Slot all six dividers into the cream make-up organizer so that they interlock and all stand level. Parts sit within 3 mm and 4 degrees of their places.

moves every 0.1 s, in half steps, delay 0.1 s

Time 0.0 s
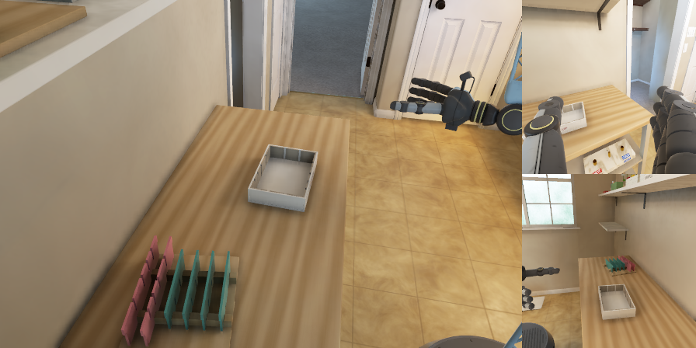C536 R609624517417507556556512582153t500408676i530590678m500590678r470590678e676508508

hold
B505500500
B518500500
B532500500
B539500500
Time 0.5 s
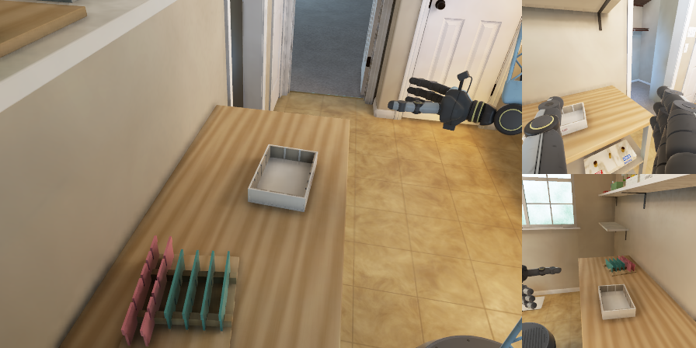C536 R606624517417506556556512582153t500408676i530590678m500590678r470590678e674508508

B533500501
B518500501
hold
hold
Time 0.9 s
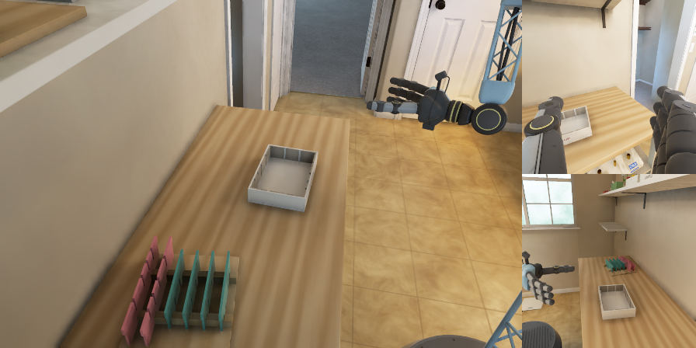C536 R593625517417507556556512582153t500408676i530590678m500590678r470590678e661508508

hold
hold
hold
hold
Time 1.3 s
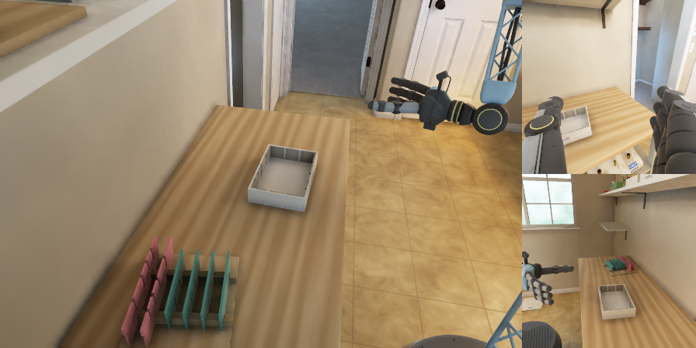C536 R594625517417507556556512582153t500408676i530590678m500590678r470590678e661508508

hold
R498498500
Re498498500
Re500498498
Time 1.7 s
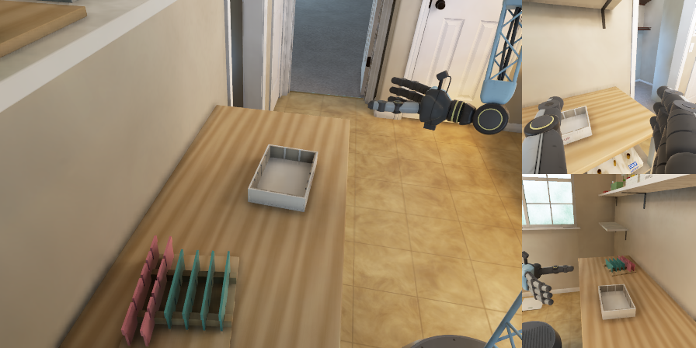C536 R594624517417507556556512582153t500408676i530590678m500590678r470590678e661508508

Re502500498
Re502498498
Re502496498
Re500498496
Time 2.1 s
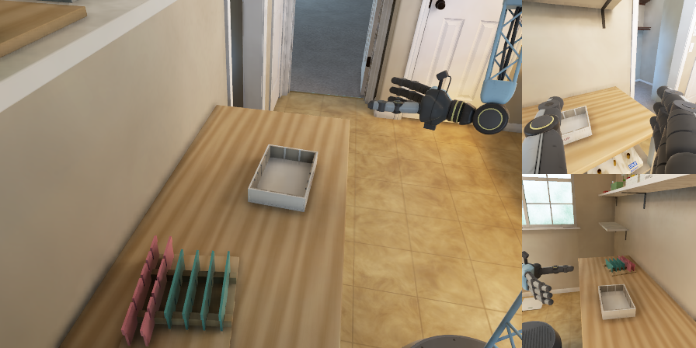C536 R594624517417507556556512582153t500408676i530590678m500590678r470590678e661508508

Re502500496
Re503500494
Re503498494
Re501500494
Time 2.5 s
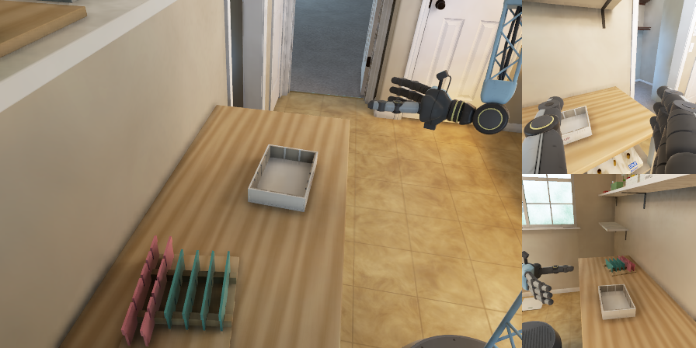C536 R594624517417507556556512582153t500408676i530590678m500590678r470590678e661508507

Re501498494
R500500500e501500492
Re503500492
Re503500494
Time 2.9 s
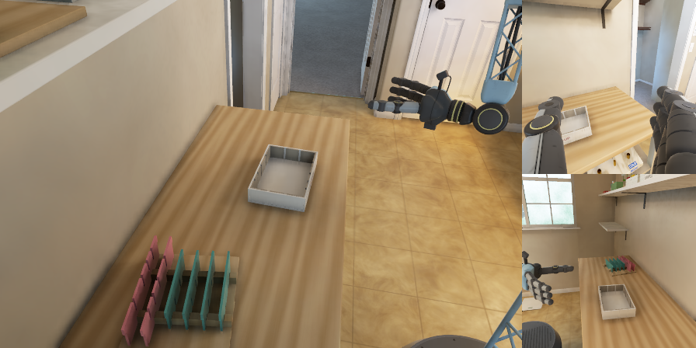C536 R594625517417507556556512582153t500408676i530590678m500590678r470590678e661507506

R500500500e500500496
hold
hold
hold
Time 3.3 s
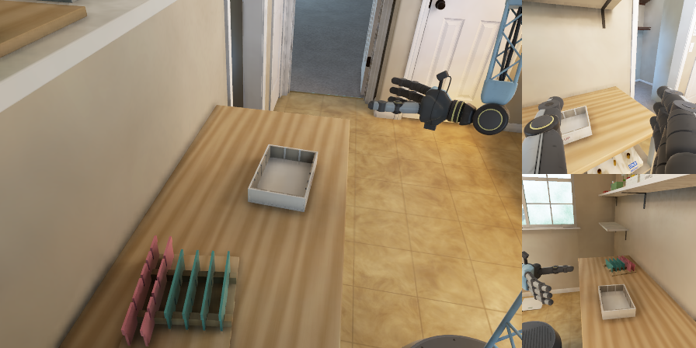C536 R594624517417507556556512582153t500408676i530590678m500590678r470590678e662507505

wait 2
Ri500503499r500503499
Ri500513494r500513494
Ri500520490r500520490
Ri500527483r500527483
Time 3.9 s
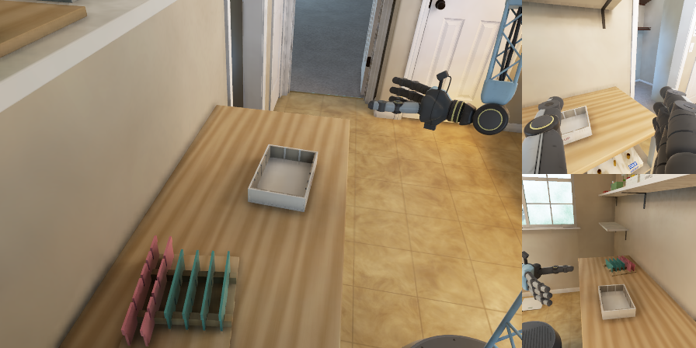C536 R594624517417507556556512582153t500408676i530598675m500590678r470598675e662508505

Ri500521485r500521485
Ri500513490r500513490
Ri500507494r500507494
hold
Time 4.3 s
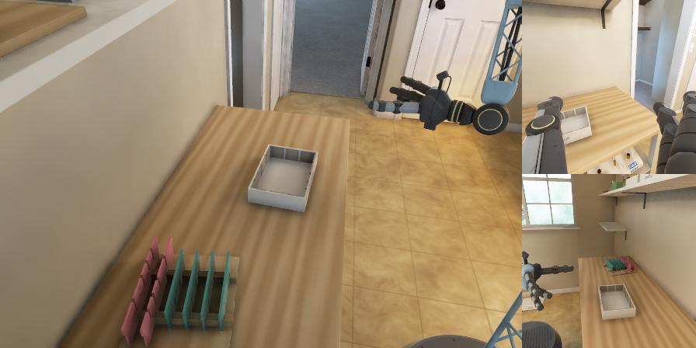C536 R594624517417507556556512582153t500407676i530623659m500590678r470623659e662508505

hold
R489498493t500504500m500496500
R470494482502500498500t500507500m500493500
R439488469504500496500t500510500m500491500
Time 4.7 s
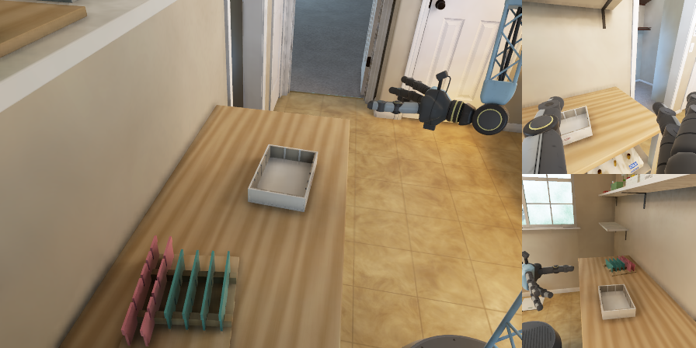C536 R593624516417507556556512582153t500410676i530625657m500587678r470625657e661508505

R412482458507500495500t500510500m500490500
R397480448509500493500t500509499m500490499
R390480445511500491500t500508499m500490499
R388478443513498491500t500507500m500490500
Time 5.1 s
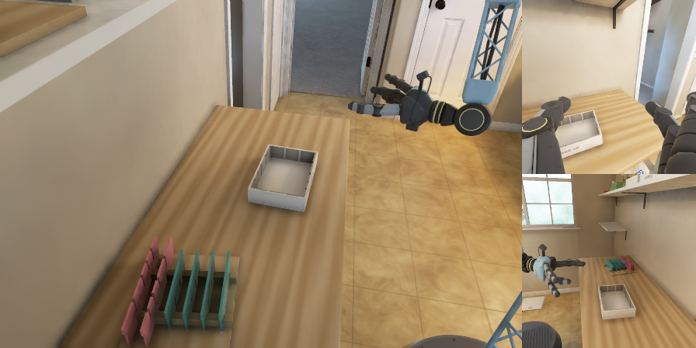C536 R575621508418507556557505582129t500422676i530625657m500574678r470625657e650507504

R386476442515498492500t500506500m500490500
R386478442515498490500t500507500m500489500
R386482442514500487500t500508500m500489500
R386484442514500484500t500508499m500489500
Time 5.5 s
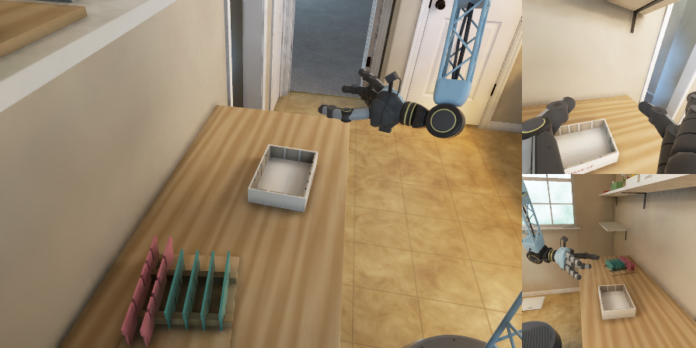C536 R552616496418507556556492583108t500430676i530625657m500561678r470625657e631506501

R388488443514498482500t500508499m500489500
R388492443515496478500t500508500m500488500
R388498441515496476500t500509500m500488500
R388502441515496474500t500509500m500488500
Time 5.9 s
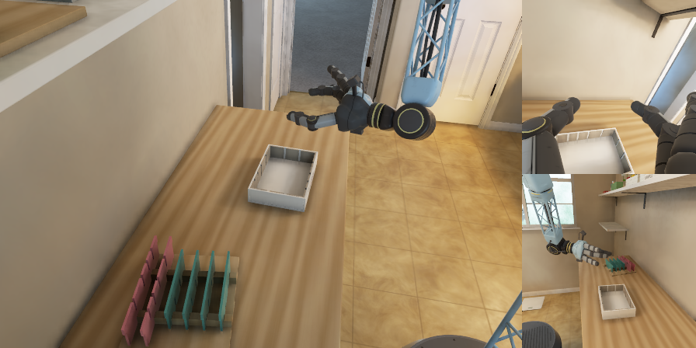C536 R529615485418512556553476582086t500439676i530625657m500547678r470625657e611503493

R390508439514496469500t500510500m500489500
R395512437514494465500t500509500m500489500
R397514438514492463500t500510500m500489500
R401520436515490461500t500511500m500488500
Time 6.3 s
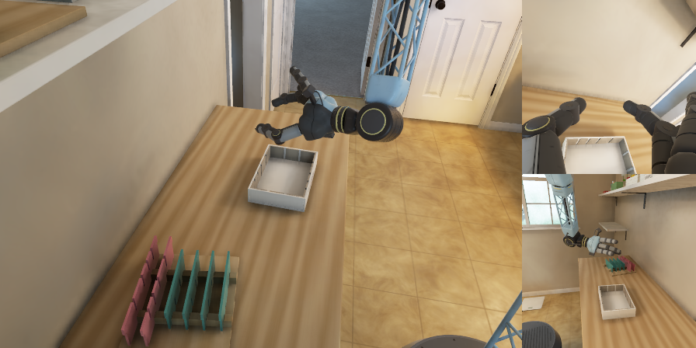C536 R506617473420524555542457580061t500449676i530625657m500534678r470625657e592498480

R405524435513490459500t500511500m500488500e431468421
R409526433511488457500t500512500m500489500
R415528432511484455500t500512500m500495500
R420528430511482455500t500512500m500496500
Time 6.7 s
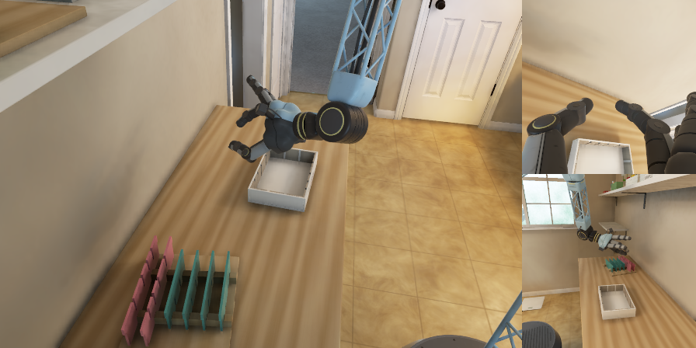C536 R487622459425540552521440577035t500462676i530625657m500520678r470625657e576492464

R426532429510480453500t500512500
R432534428508478453500t500512500
R440534429508474453500t500503499i500499501m500495498r500499501e454480412
R446534425508472453500t500509496i500495504m500483493r500495504e458484413
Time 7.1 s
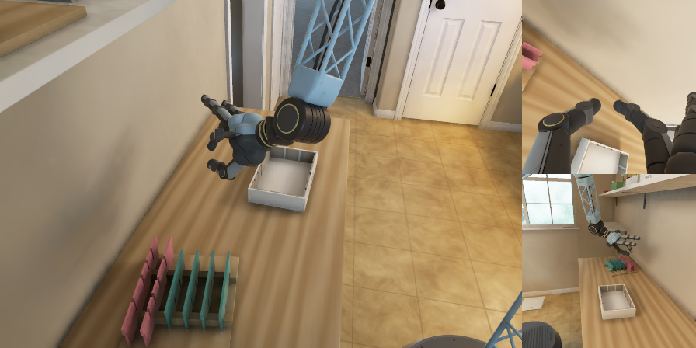C536 R472630445434560545489432573019t500475676i530625657m500517678r470625657e564487446

R451532424506470452500t500502500i500501500m500501500r500501500e459484405
R458528427503470458500t500503501m500505502
R467524434500472464500i500503498r500503498
R478522443500474466500t500501500i500501500m500498500r500501500
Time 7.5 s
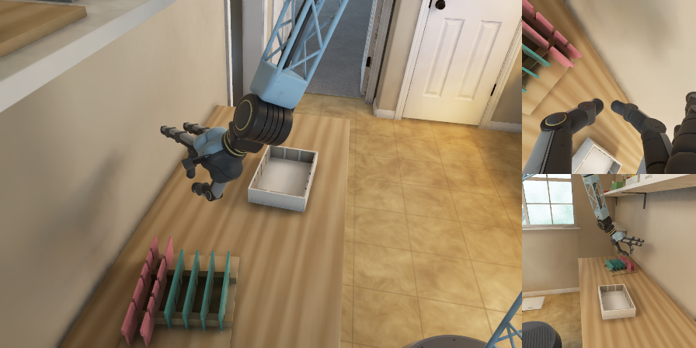C536 R463637430446576536455438564013t500479675i530624657m500515677r470624657e556484427

R482518450499478472500t500509496i500494505m500485494r500494505
R485514456499480476500t500502500i500499501m500502501r500499501
R489512460498482480500t500500501i500503497r500503497
R488510464498482482500i500505496r500505496e492514499
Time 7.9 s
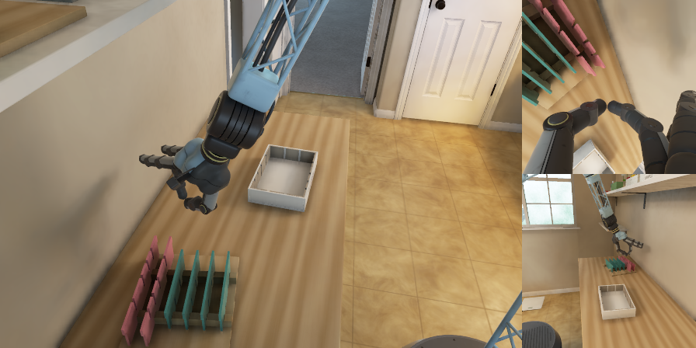C536 R459641420457586528434449556005t500483674i530620661m500511676r470620661e551483412

R491514461498480480500i500504497r500504497e498528538
R491514459497476477500i500502498r500502498e501540564
R489512454495474477500e502548573
R489512452495474477500i500501499r500501499e501558575
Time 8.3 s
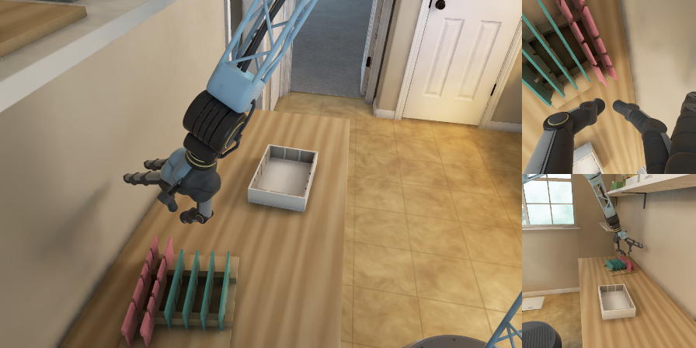C536 R457643411466592520420461545013t500481676i530623658m500517678r470623658e550488416

R489516442493468477500e499578576
R485518436491462475500i500503497r500503497e496598572
R480520433489458475500e492604551
R475524435489456477500
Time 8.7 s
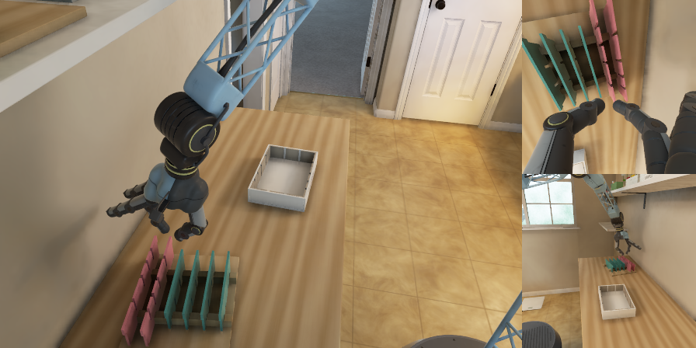C536 R455647398480597510406478527013t500481676i530623659m500517678r470623659e549503431

R468534448492462483500e482602502
R464540468495474491500
R469540486498486498500
R480530496
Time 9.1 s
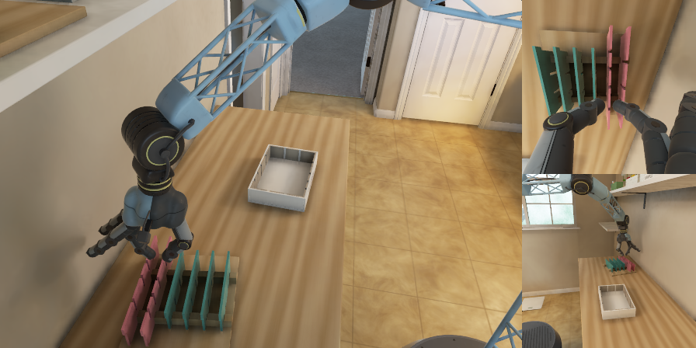C536 R448654389490599501401490505013t500481676i530622659m500517678r470622659e546524432

R492518497
hold
R500500502
hold
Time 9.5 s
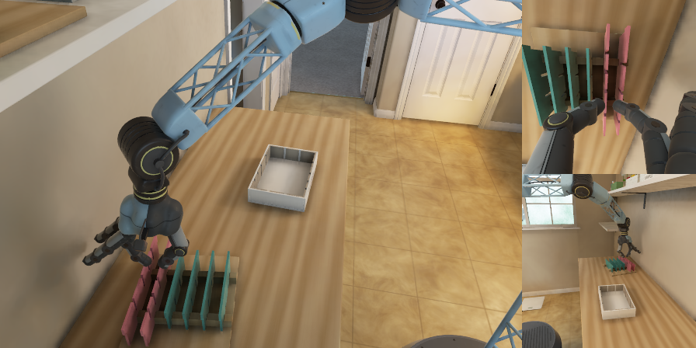C536 R447657389489599501401489504013t500481676i530622659m500517678r470622659e544529430

hold
hold
R502512498
R506524497500498500500
R504534496
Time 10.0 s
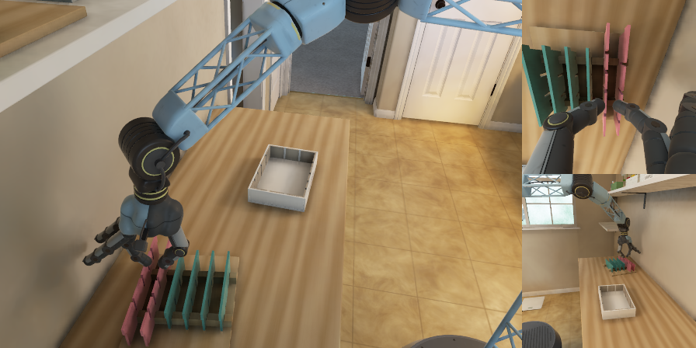C536 R447658389489599501401489504013t500481676i530622659m500517678r470622659e544529430

R502534500
R500532500
R500528500
R500524500
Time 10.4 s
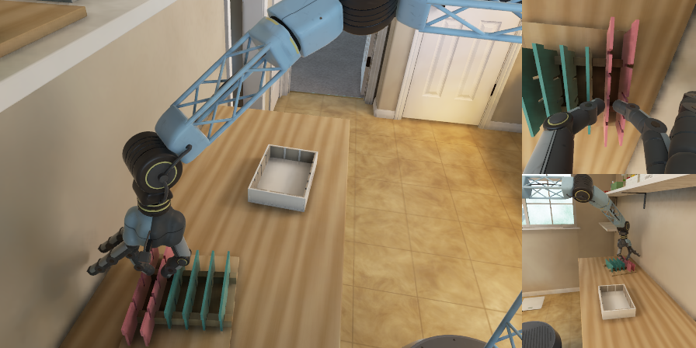C536 R447665389489599501401489503013t500481676i530622659m500517678r470622659e544534429

R500518500
R500508500
hold
hold
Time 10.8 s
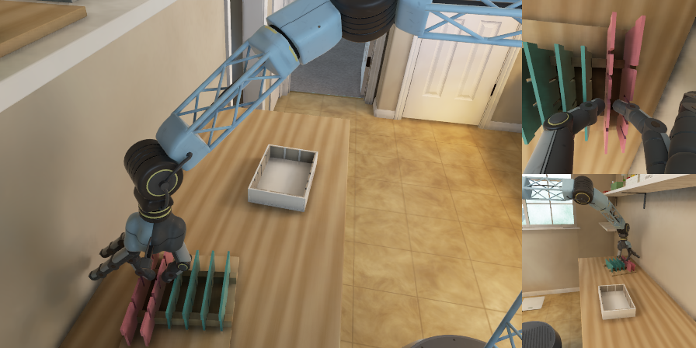C536 R447668389489599501401489503012t500481676i530622659m500517678r470622659e544537428

Rt500502500i500502498m500496500r500502498
Rt500504500m500495500
Rm500494500
Rt500504501i500503497m500494500r500503497
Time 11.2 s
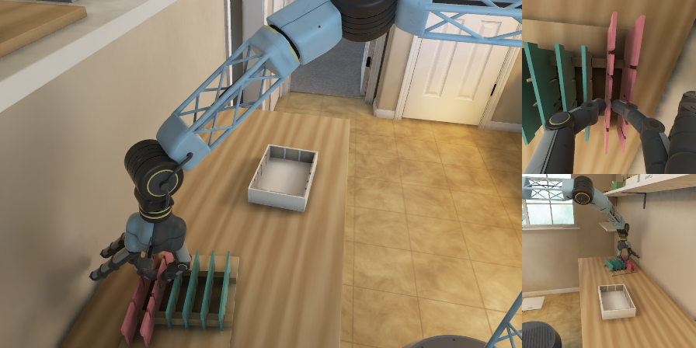C536 R447668389489599501401489503006t500484676i530621660m500513678r470621660e544537429

Rt500504501m500494500
Rt500502499m500496498
Rt500508495i500501499m500485492r500501499
Rt500515492i500497502m500475486r500497502
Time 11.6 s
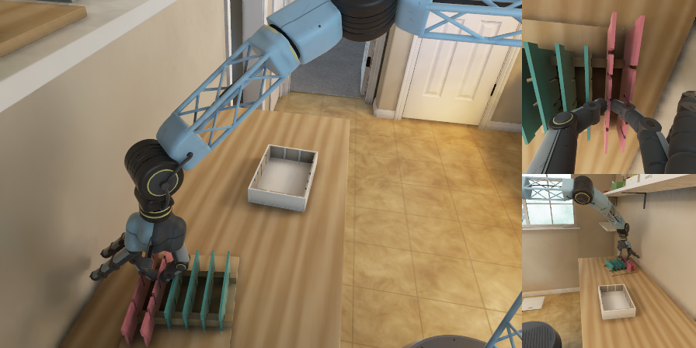C536 R447668389489599501401489503002t500486676i530621661m500510679r470621661e544536429

Rt500518491i500494505m500473485r500494505
Ri500493505r500493505
Ri500495503r500495503
Ri500496503r500496503
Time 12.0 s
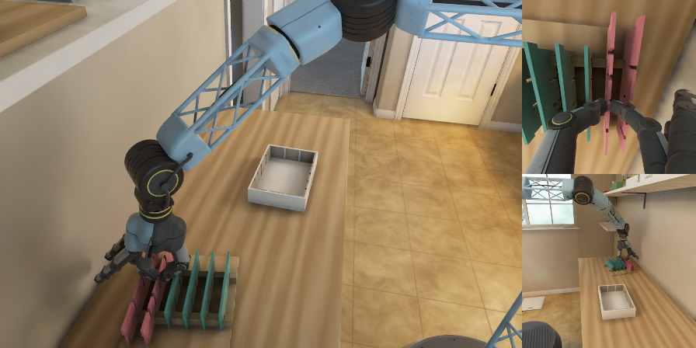C536 R447668389489599501401489503000t500487675i530612668m500509677r470612667e544537429

Ri500493504r500493504
R500492500
R500476500i500497502r500496502
R500448502i500495502r500495502
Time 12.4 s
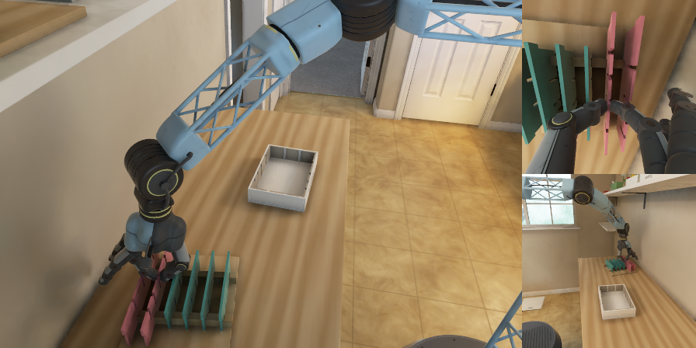C536 R447668389489599501401489503000t500487675i530604672m500509677r470604672e544536429

R502418502r500495503
R514408520500502500500i500497502r500494503
R534420554500504500500i500495502r500495502e530420552
R552442587500504498500
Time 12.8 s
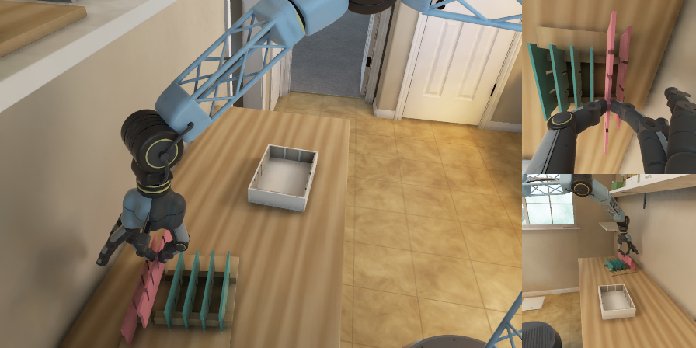C536 R449652391488599501401488504000t500487675i530601674m500509677r470599675e546526432

R563460602500506498500i500498501r500497501
R566474606500506498500i500498501
R568482607500506498500
R566486608500506498500
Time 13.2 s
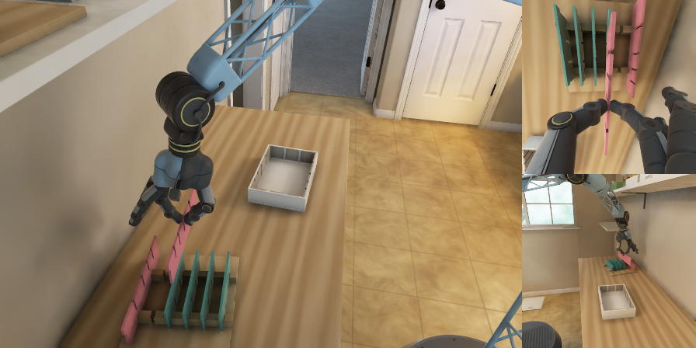C536 R461644411489599502401489507000t500487675i530596676m500509677r470595676e556512447

R566490608502506496500
R566492606502506496500e556466557
R566494604500506498500e558468555
R566494606500508498500e562472556
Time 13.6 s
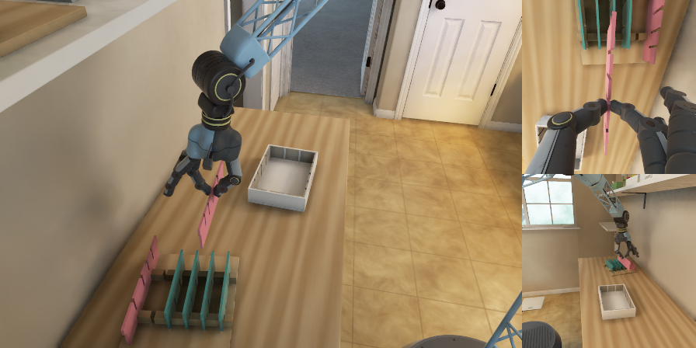C536 R475643433490599504401489511000t500487675i530595676m500509677r470595676e568505461

R568496609502508498500
R566498606502506498500
R566500604502506498500
R566502606500506498500
